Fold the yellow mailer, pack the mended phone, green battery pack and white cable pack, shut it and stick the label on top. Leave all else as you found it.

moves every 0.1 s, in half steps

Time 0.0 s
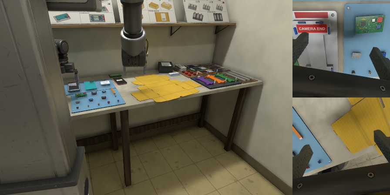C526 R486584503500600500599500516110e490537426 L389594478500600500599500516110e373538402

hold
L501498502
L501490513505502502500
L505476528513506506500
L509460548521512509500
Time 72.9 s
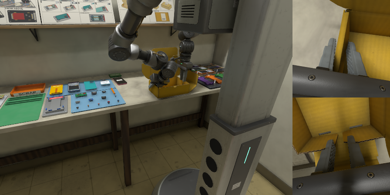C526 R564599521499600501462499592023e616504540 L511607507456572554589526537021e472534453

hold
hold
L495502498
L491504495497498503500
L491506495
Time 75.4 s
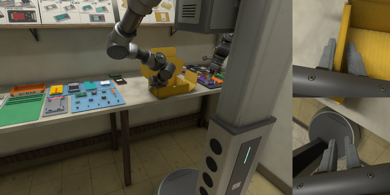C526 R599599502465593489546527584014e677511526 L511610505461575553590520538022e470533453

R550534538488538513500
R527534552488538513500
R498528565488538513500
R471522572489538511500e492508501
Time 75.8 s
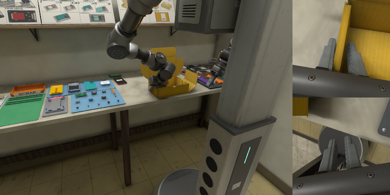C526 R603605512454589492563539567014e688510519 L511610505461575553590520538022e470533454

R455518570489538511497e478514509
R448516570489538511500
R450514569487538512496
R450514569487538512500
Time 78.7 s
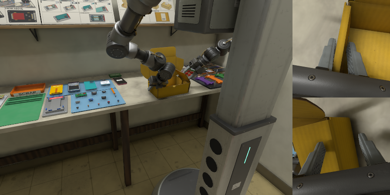C526 R567595528433573514573562530060e675522520 L511610505461575554590520538022e469532454

R449494486512506491500
R455504486517504483496e442524510
R464510486519504477500e438522512
R474516489520506475496
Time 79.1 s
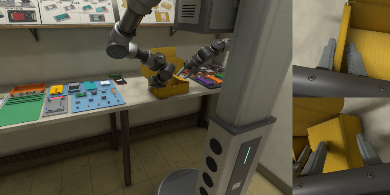C526 R560595525442577524580550533050e665526521 L511610505461574554590520538022e469532454

R480516493521504472500
R488516496522504470496
R491514499522504470500
R496516500522504470500
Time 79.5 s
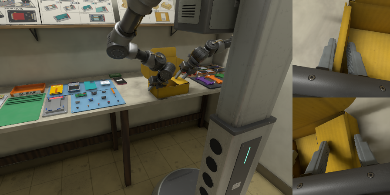C526 R558598524458582538589528537046e654531521 L511610505460574554590520538021e470532454

R496520501525502471500e437516499
R496526501525502471493e434510503
R499528503524502473500e437506504
R501530502521500477485
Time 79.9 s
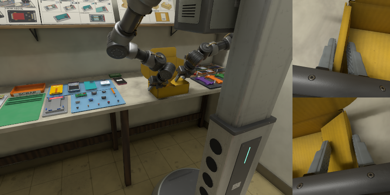C526 R558601525475581553592504538034e641533522 L510610505460574554590520538021e469532454

R507536508519500477500
R509536512518498480490
R513530516517498478500
R513522516519498477490
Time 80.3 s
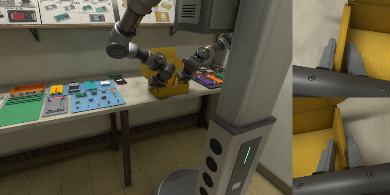C526 R560606526485576563591486539019e633533522 L510610505461574554590520538021e469532454

R514514514517500478500
R512512513511502485503
hold
L499512503
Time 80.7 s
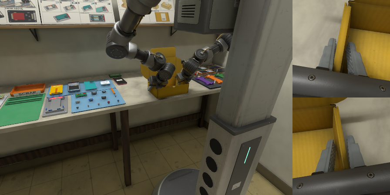C526 R561606527490573567590477538022e630534521 L510610505461574554590520538021e469532454

hold
hold
R499502503500500500500 L499502503500500500500
hold
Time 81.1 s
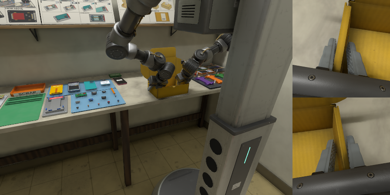C526 R561607527490573568590477538021e629534521 L510610505461576553590520538021e469533453

hold
hold
hold
R508502503502500495500 L500508500505500502500
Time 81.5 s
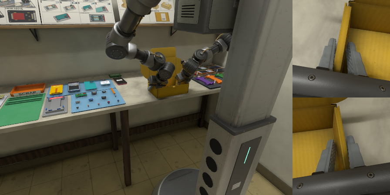C526 R561607527490573568590477538021e629534521 L510610505461575554590520538021e469532453

R513504506505500491500 L500512500509502505500
R511504506505500491500 L500514500
R509504507
hold
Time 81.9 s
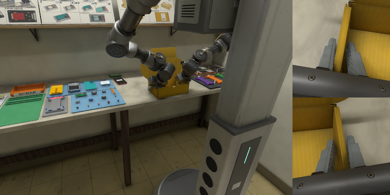C526 R562607527492572569589473538022e629535520 L510610506461574555591520538021e469531455

hold
hold
hold
R507510506498502501500
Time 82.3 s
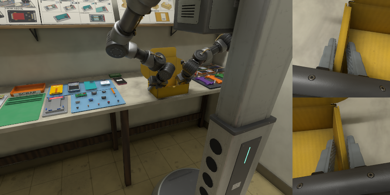C526 R562607527492572569589473538022e629535520 L510610506461574555591520538021e469531455

R505518507498502505500
R504522505497502508500
R504522505496502506500
R504524505497502503500
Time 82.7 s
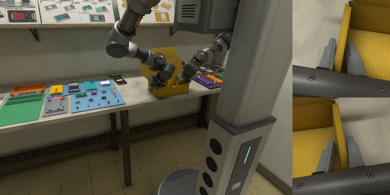C526 R562609527489573567590479538021e629533522 L510610506461574555591520538021e469531455

R505524507
R503524507501500502500
R502524506
R503524507
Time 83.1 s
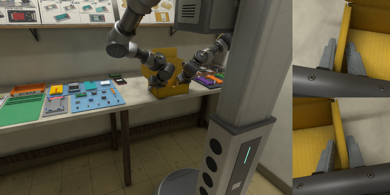C526 R562610527489574566591480537022e629534521 L510610506461574555590520538021e469531455

R503524507
hold
R501522508
hold
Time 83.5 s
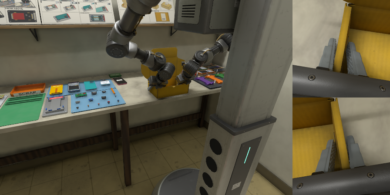C526 R562610526489575565591480537022e630534521 L510610506461574555590520538021e469531455

hold
hold
hold
hold
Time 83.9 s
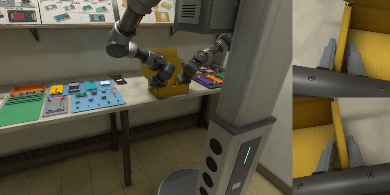C526 R562610526489575565591480537021e630535521 L510610506461574555590520538021e469531455

R504504509510498494500 L497502499503502512500
R503490512514498486500 L492494501499502518500
R494488522 L477490518500500517500
R481490533509498496500 L462490535
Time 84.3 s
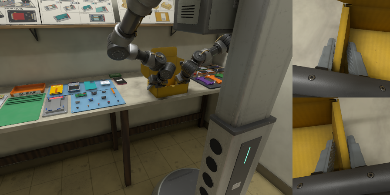C526 R561609529493573568589474537024e629536519 L508609508457572554589526536023e470534453

R476492538506498500496 L453492545505496507500
R476496538504498499500 L452496543
R479498539503498497500 L463504530
R480500536 L477512512498496505521
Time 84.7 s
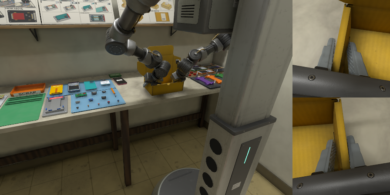C526 R555608535491572569588474539022e625534521 L502608515456571555589526538023e468528458

R491504525 L487510501
R501510513501500497522
R505512507 L497506499
hold
